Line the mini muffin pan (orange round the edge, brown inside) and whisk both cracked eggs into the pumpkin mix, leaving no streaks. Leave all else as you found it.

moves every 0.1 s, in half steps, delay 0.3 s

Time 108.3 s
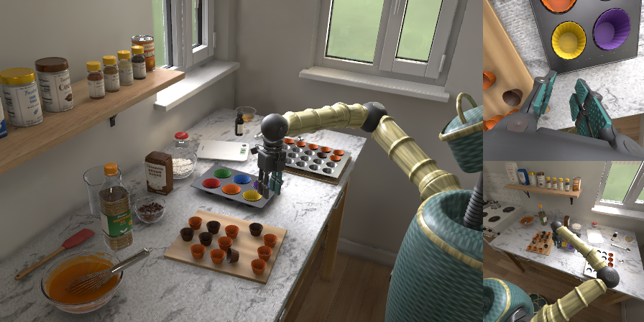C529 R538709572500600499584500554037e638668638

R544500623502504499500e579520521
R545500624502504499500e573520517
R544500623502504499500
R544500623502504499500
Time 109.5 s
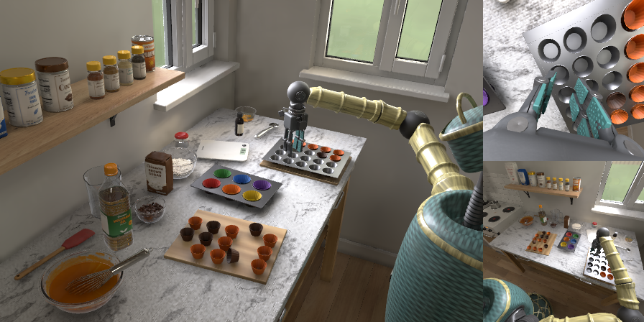C529 R567709654500600499589500546037e684679649

R508520529
R501512506
R499504498
hold
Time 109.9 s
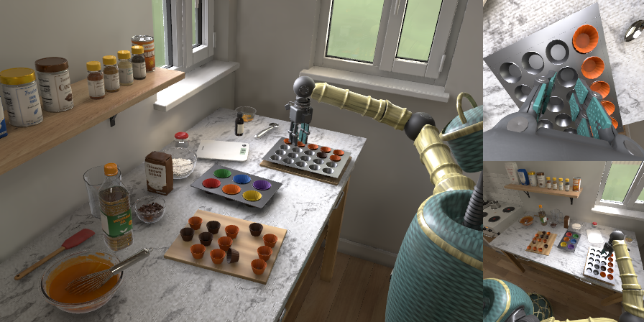C529 R575711674500600499590501544037e689681649

R499500498
hold
hold
hold
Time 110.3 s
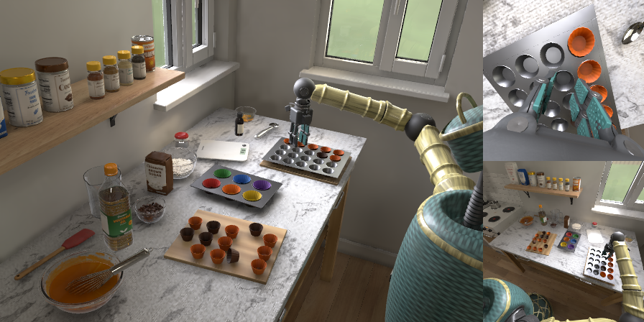C529 R575713675500600500590500544037e690681649

hold
hold
R498498496
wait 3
R491500473
R481498447500498500503
R469498418e483502501
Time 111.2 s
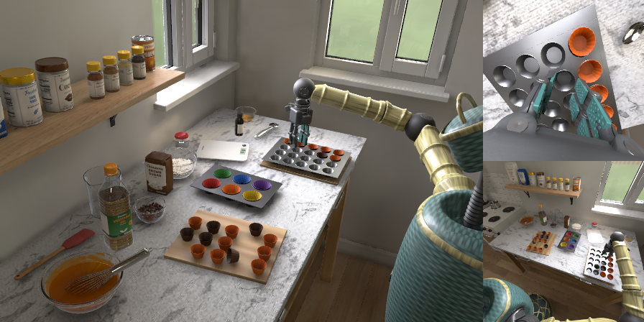C529 R575713675500600500590500544037e689681649

R462498397500496500500e472500501
R457500386e470496500
R457496381500496500500e462490499
R457496379500494500500e455488497
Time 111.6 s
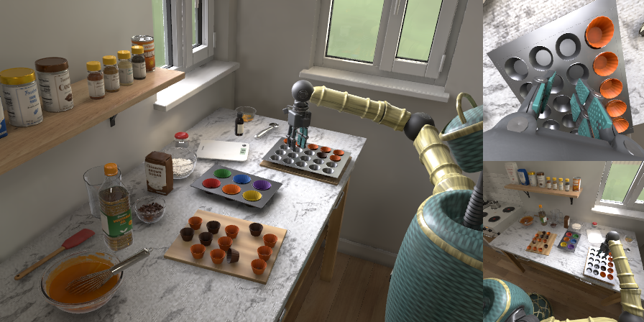C529 R571713665500600500590500544040e688681649

R457498381497494499504e448488496
R457498381497496499500e446488495
R457498381498496501500
R457496381498496501500
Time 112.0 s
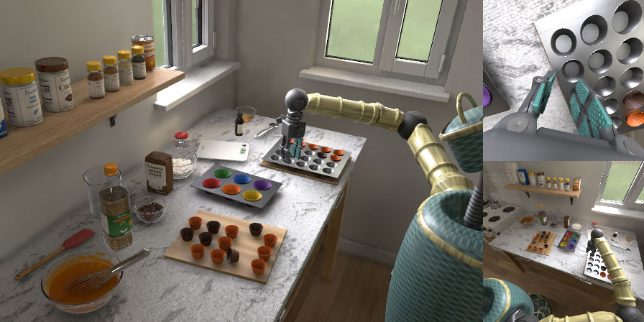C529 R562713639500600501588500548040e680679649

R457498381498496501500
R456498382500496500500e424488485
R456498382500496500504
R457500381498494501500
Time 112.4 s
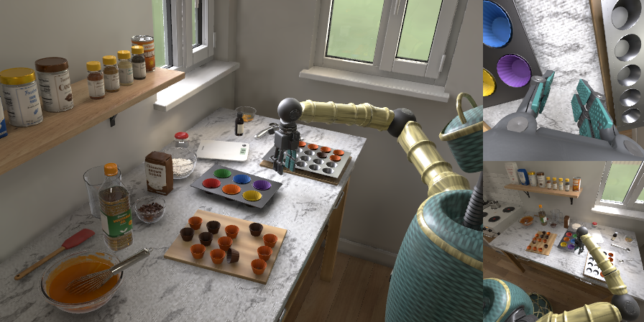C529 R553713614500600500586500550044e667676647

R457500381
R457498381498496501500e412486468
R456498384500494500500
R458500383
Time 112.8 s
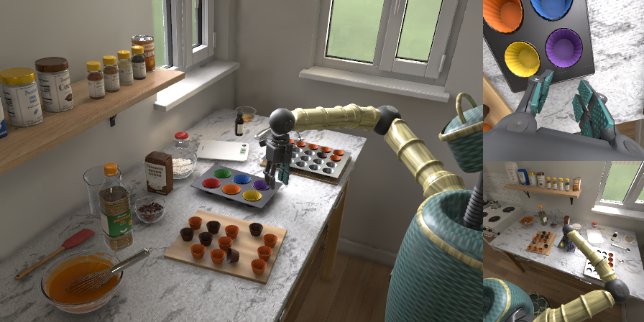C529 R544713588500600501584500554048e650672643

R458500383498496501504
R458498383498496501500e411488449
R460500391498496501500e414492448
R467510414498496501500e433498457
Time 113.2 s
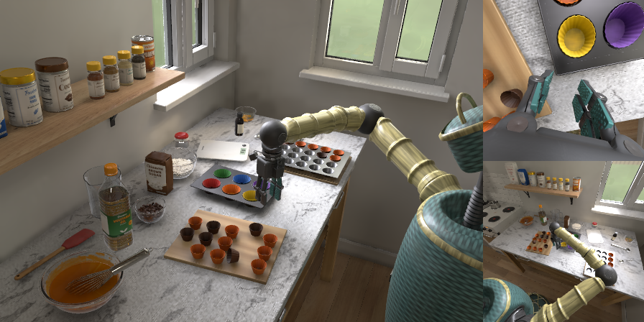C529 R536712565500600501583499556048e630668634

R478518440
R490518472
R497512493
R500506500500500500500
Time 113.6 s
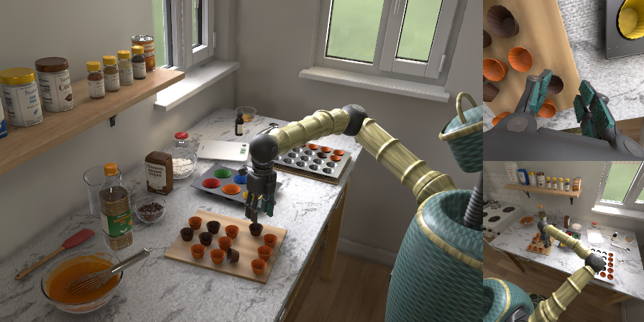C529 R528713541500600500581499558052e612665623

hold
hold
hold
hold
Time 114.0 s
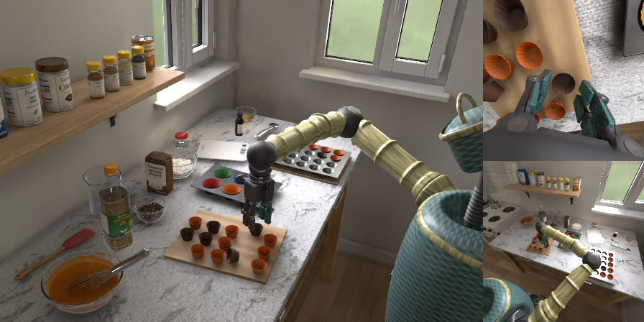C529 R526716535500600500581500559052e609666621

hold
R502502499
R503502501
hold
hold
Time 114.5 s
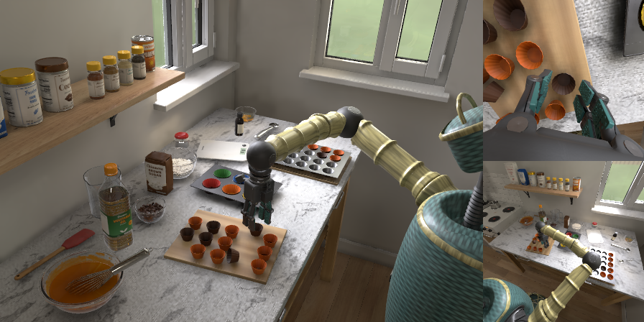C529 R526716535500600500581500559052e609666621

hold
R499514498
R499526498
R500526500500498500500
R502514499
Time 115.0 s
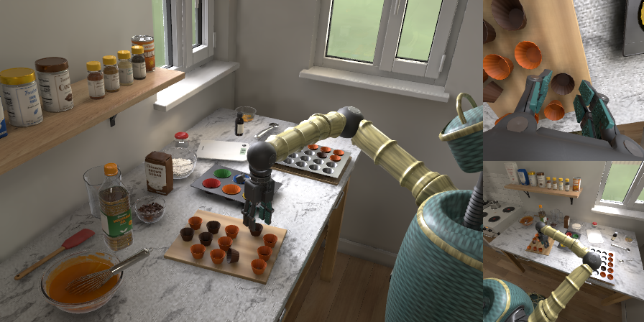C529 R526716535500600500581500559052e610666621

hold
hold
R498500501500500500485
hold
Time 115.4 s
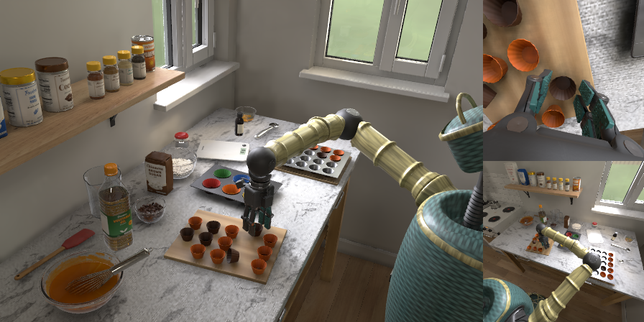C529 R526721535500600500580500560052e609669622

hold
hold
hold
hold
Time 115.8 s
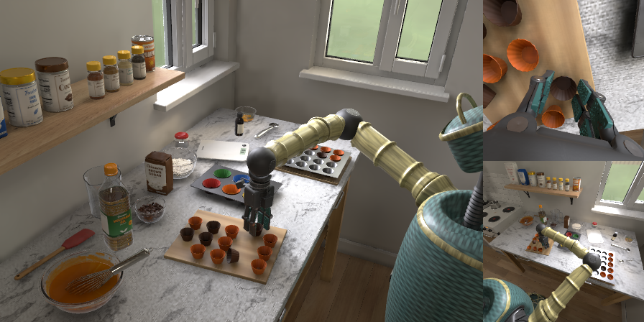C529 R526721535500600500580500560043e609669622

hold
R501472497
R504446505
R517440534500502500500
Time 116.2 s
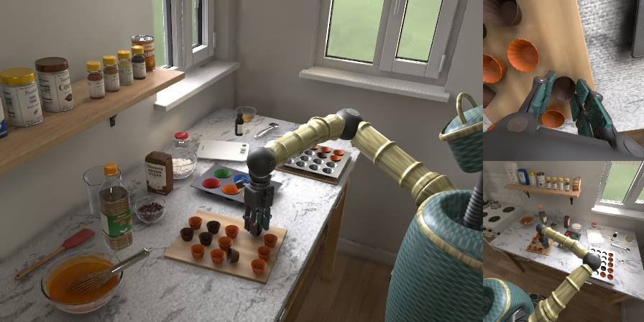C529 R526721535500600500580500560038e609669622

R533452571500504500500e560492537
R548470601500504500500e584506553
R555490613500504500500e597514558
R556498620500504500500e603518556
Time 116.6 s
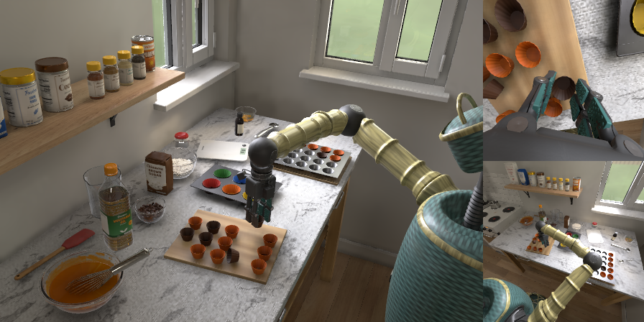C529 R527714536500600500580500560038e613664623

R556500620500506500500e605520551
R556500620e601522543
R556500620501504497500e599524538
R556500620501506497500
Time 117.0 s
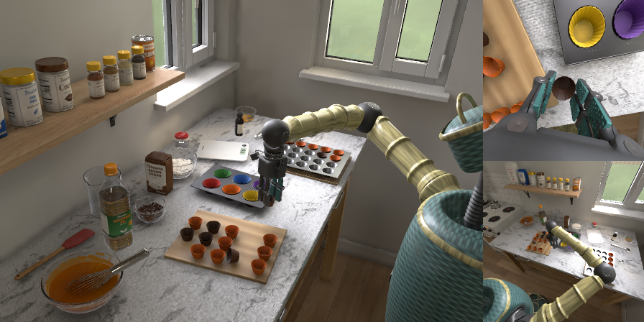C529 R538709562500600500582501557038e633667635

R556500620502506499500
R556498620502504499500
R556498620502504499500e588524517
R556500620502506499500
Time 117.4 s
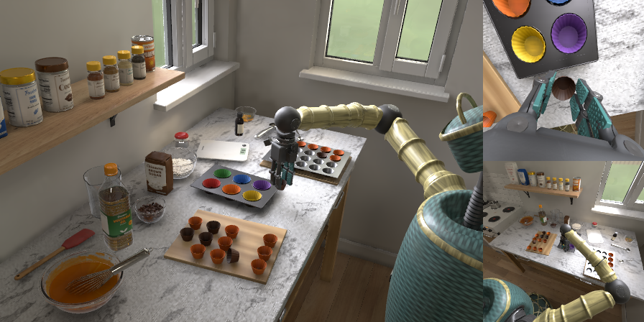C529 R550709589500600499585500553038e655672644

R556500620502506499500
R555498618502504499500
R555500618502504499500
R556500620502506499500e564520501
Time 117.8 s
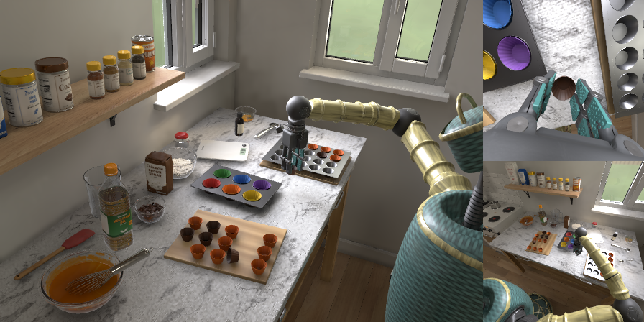C529 R563709615500600500587500550038e676677648

R556498620500506500500e556522500
R553500619500504500500e549516498
R551500613502504499500e540514498
R540510587502504499500
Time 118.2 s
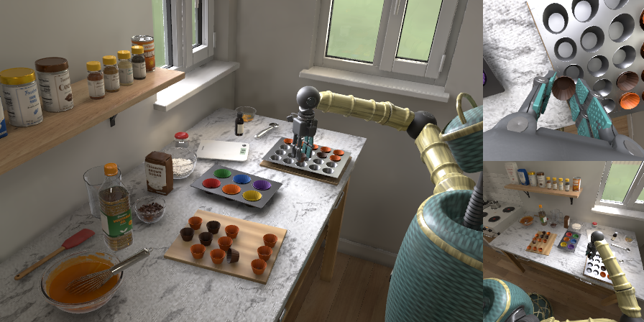C529 R575709642500600500588500547038e692680649

R528520560
R513520529
R501512508
hold
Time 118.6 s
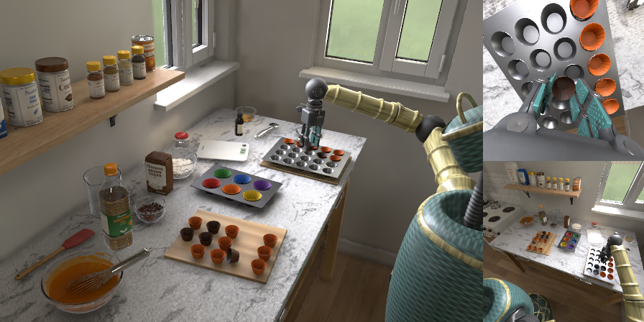C529 R586710665500600499590501544038e701683648

R498502496
hold
hold
hold
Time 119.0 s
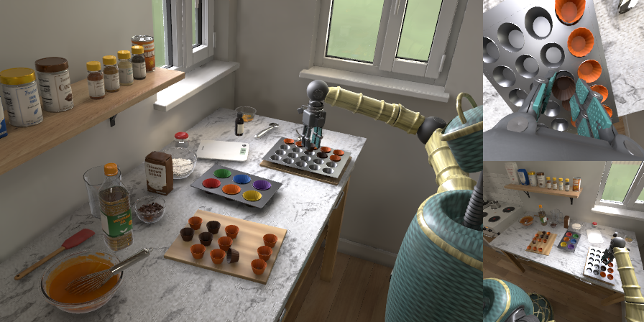C529 R587713669500600499590500544038e702685648

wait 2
R499498498
R499496498
hold
R499498498
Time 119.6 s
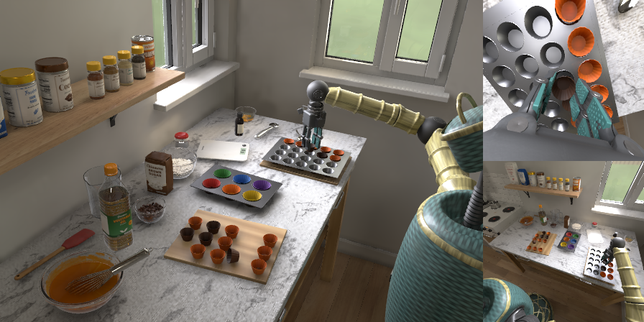C529 R588713669500600499590500544038e702685648

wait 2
R499516498
R499530498
R498528501
R500514500502502499514
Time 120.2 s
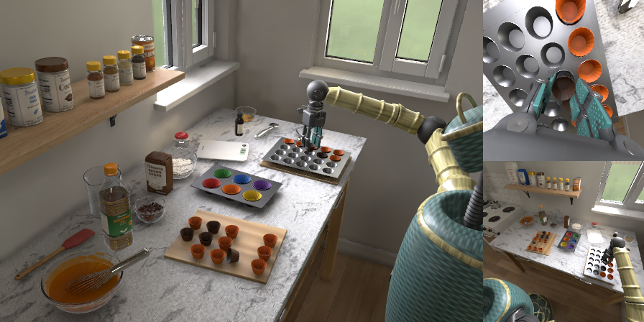C529 R587713669500600499590500544038e702684648

hold
R498500496500500500500
hold
R498494496
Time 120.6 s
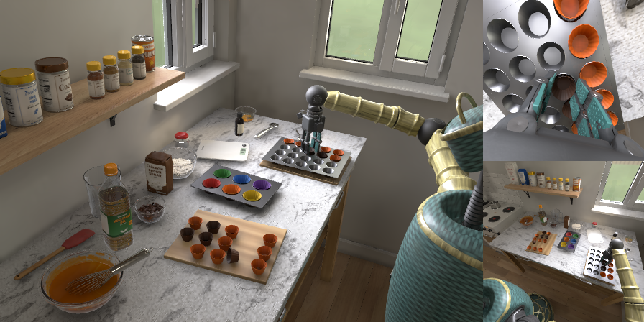C529 R587718669500600500590500543038e703686649

R495472489
R489452474501502502500
R470458437500504500500
R453476401500506500500e462488503
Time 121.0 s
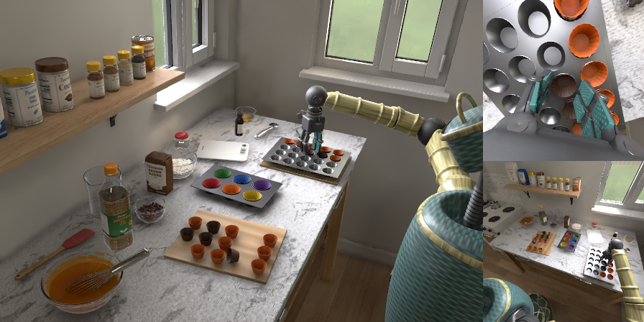C529 R587718669500600500590500543052e703686649

R441490384
R440496380500504500500
R441496378500506500500
R441496378500506500500e430484500
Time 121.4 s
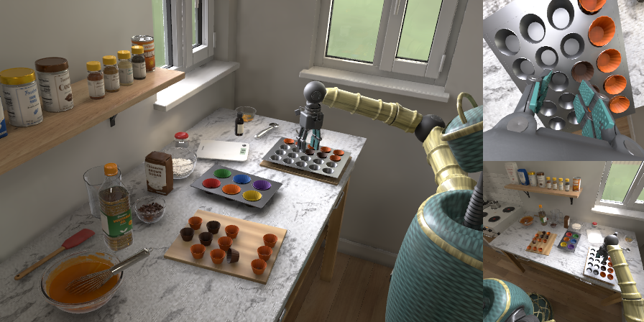C529 R581710656500600500591500541052e698682649

R441496378498504501500e425486498
R441496378497504499500e421482495
R441496379497506499500e415478491
R441496378498506501500e411476486
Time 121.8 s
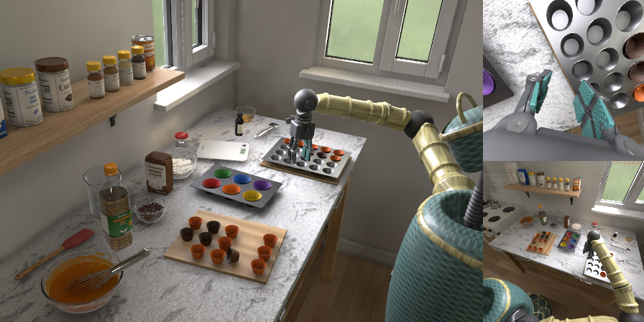C529 R569710630500600501593500537052e685678649

R441496378498504501500e410476482
R441496379500504500500e403476477
R440498380500504500500e400476471
R441498378498504501500e401476467
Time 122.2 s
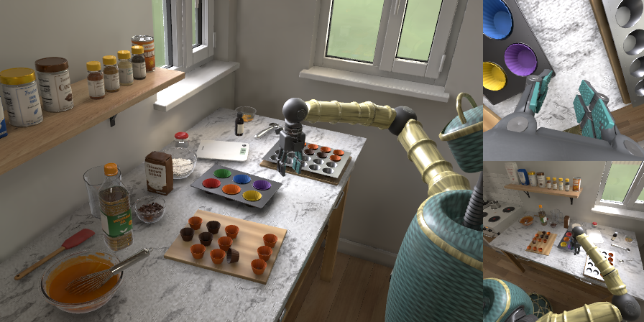C529 R556709604500600501594499533052e666674646

R441496379498506501500e400476460
R441496379498506501500e400476454
R441498379498504501500e399478448
R441496379499504503500e398478441
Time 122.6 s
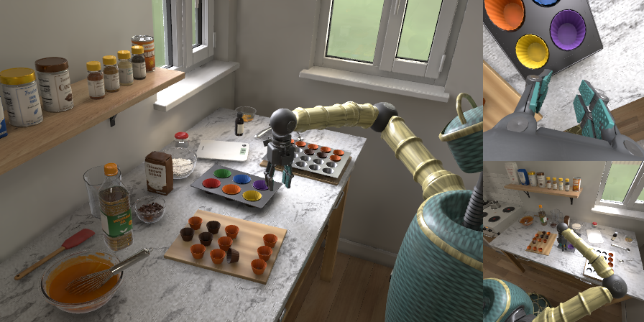C529 R544708577501600501595499531052e644668640

R441496379501506502500e401480436
R441496379
R440496380498504501500
R441496379498506501500
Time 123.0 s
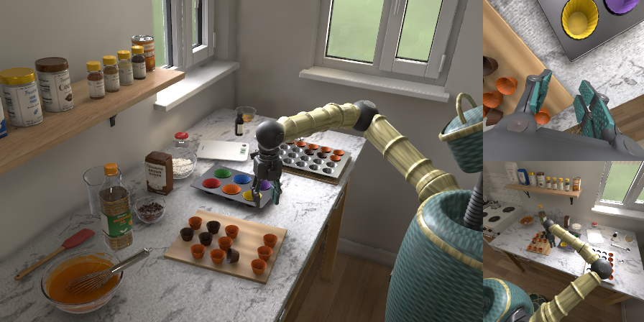C529 R531707551500600501596499527052e622663628

R442498381e413488415
R444498385499504503500e420494415
R453502407499504503500
R466506432
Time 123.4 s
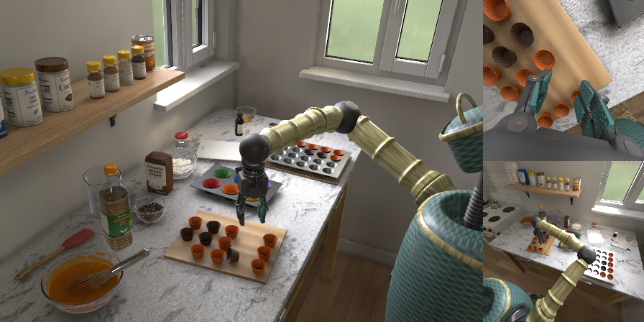C529 R519707524501600501597499523052e601658611

R482508464498502501500
R493510490
hold
R501502502
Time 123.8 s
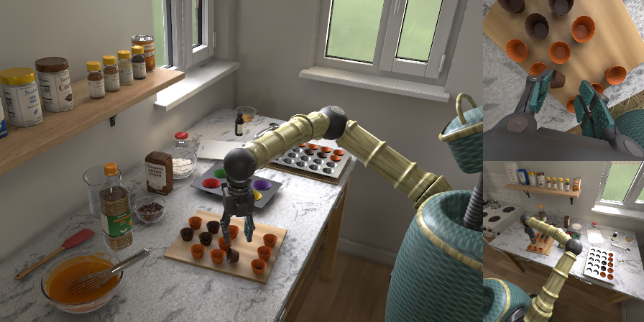C529 R509707504501600501598499520052e587656594

hold
hold
hold
hold
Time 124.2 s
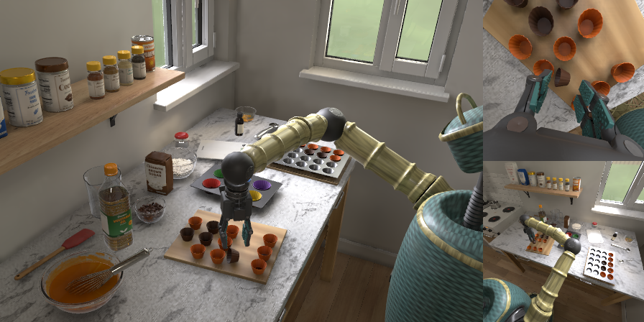C529 R508709502500600500598500520052e586657593

hold
R501502502
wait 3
R481504495
R458508490
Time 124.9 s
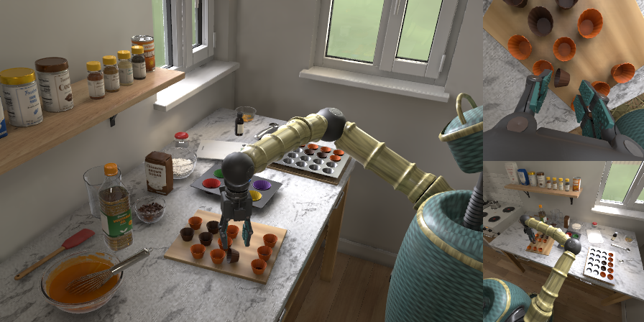C529 R508709502500600500598500520052e586657594

R436518484500498500500
R428524485501498502500
R455532491
R490534498
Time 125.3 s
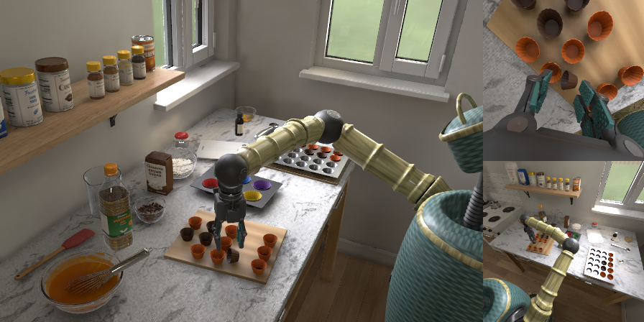C529 R502710501501600500598499520052e584658591

R514522503
R521508504
R524500505
R522496506
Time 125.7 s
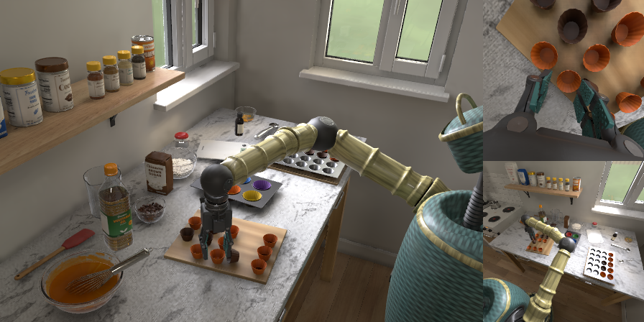C529 R495717499500600500598500521052e579662585

R519486505
R519478503
R540480507
R562486512
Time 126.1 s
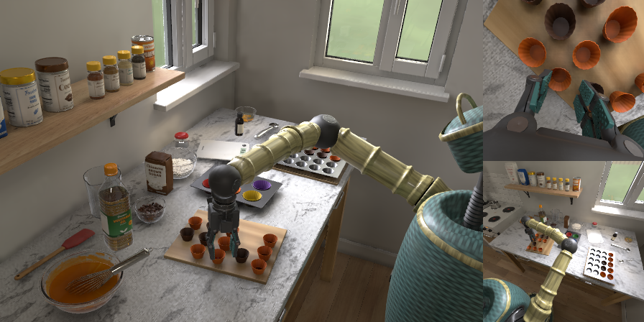C529 R500717500499600500598500521052e581662589

R560492513
R543498508
R520500502
R507500501
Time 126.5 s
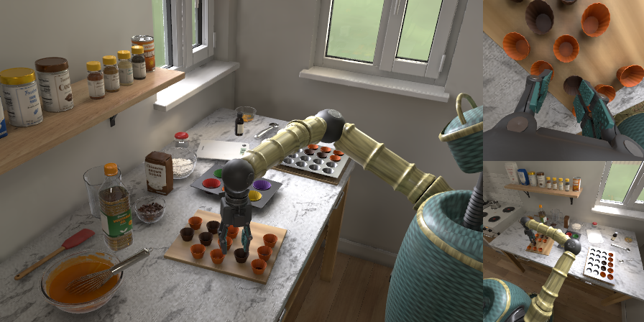C529 R510713503499600500598501521052e586659594

hold
hold
hold
R501520497e495516504
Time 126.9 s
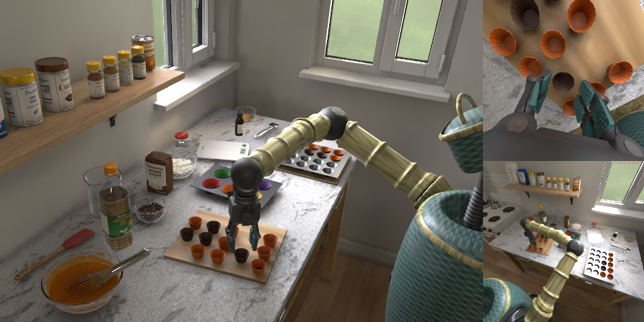C529 R514713503499600500598500521052e589658598

R501538497e491526504
R499534498
R501518497
R502512499
R500510500
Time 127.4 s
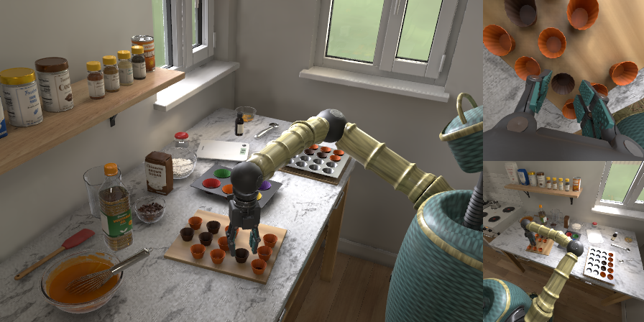C529 R514717503500600500598500521052e588661598

R498506501
hold
R500500500500500500485
hold
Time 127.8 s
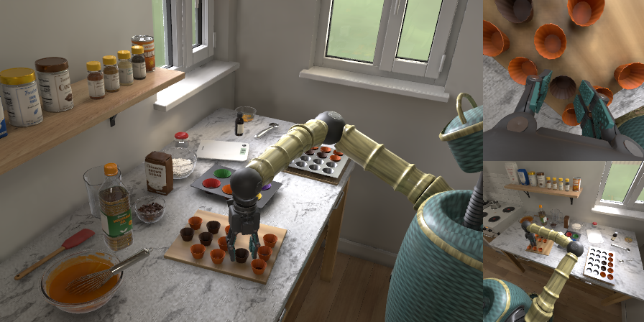C529 R514721503500600500598500521052e587662598

hold
hold
hold
hold
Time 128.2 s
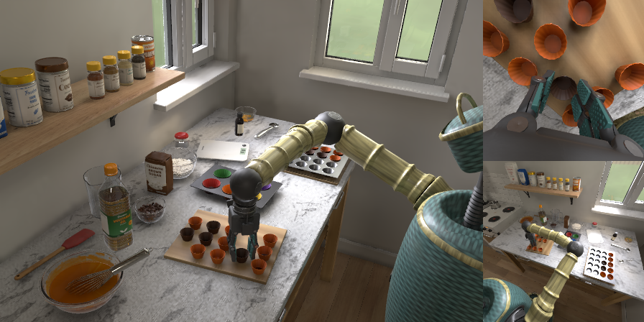C529 R514721503500600500598500521043e587663598

hold
R502480499
R502462499
R499458498
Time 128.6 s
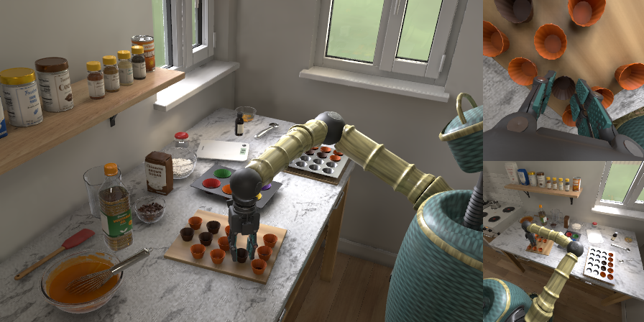C529 R514721503500600500598500521038e587663598

R499468498
R500482500
hold
hold
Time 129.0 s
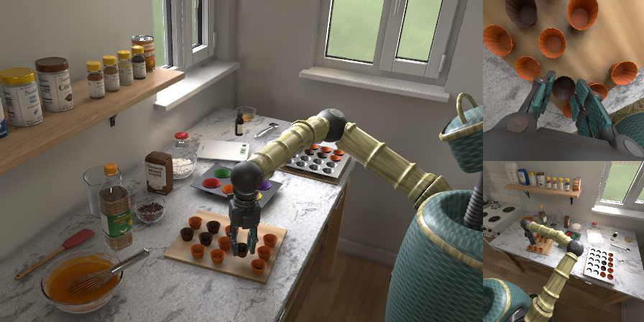C529 R514715503500600500598500521038e588659598

hold
R506484515499500498500
R514470538
R527476573
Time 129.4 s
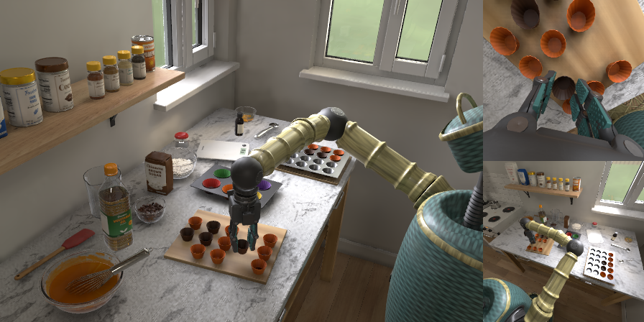C529 R514713503500600500598500521038e589658598

R539494605
R544502623e580520585
R544500623e586522583
R543500621e589518575
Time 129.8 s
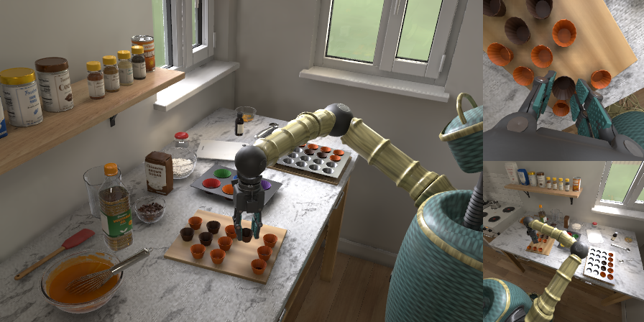C529 R518708514500600500598500521038e594657604

R546498622e590516568
R547500624e592516563
R545500624502498499500e593520558
R544500623e592522552
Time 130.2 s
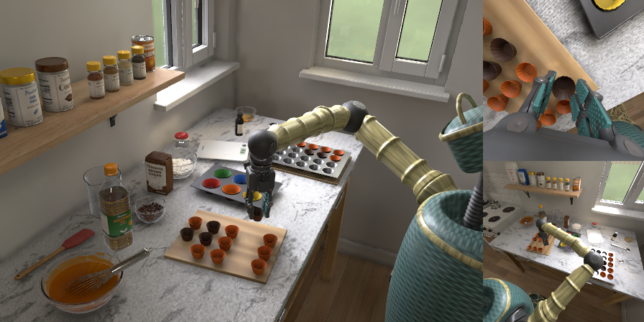C529 R527709542500600499598500521038e613661622

R544498623e592520545
R544498623e589522540
R544500623
R544500623
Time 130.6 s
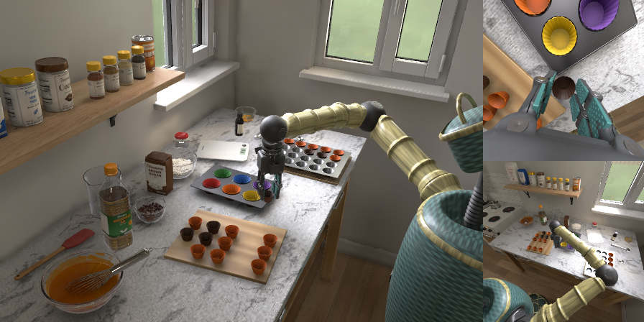C529 R536709565500600500598500522038e633666635

R545498624
R544498623
R544500623e575522518
R544500623e567524515
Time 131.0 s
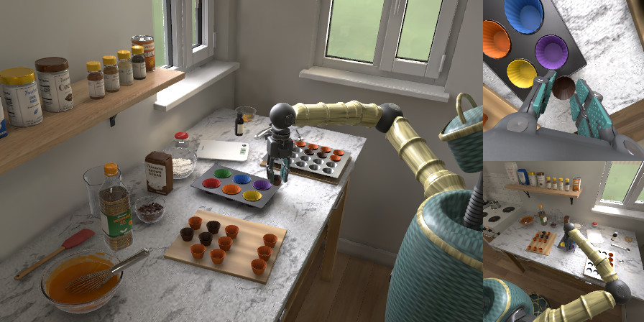C529 R547709596500600499598500522038e653670643

R544500623e566520511
R543498621502498499500e560514507
R543498621e554514505
R544498623e547514504
